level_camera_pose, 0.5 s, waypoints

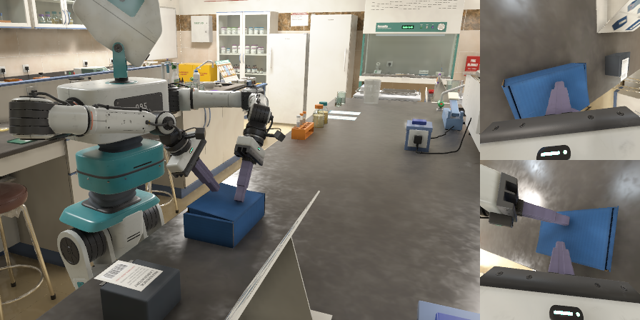R -74 423 1121, 49 80 35, -35 54 -76, 0. L -1 449 1102, -23 84 -50, -35 -55 -76, 0. Base. Camera 544, 0 29 96, 100 0 0
R481606530549580535465554424000 L500612526477584450465445424000 B500500500

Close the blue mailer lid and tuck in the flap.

R482614530550580534465555424000 L502600540477584451465446424001
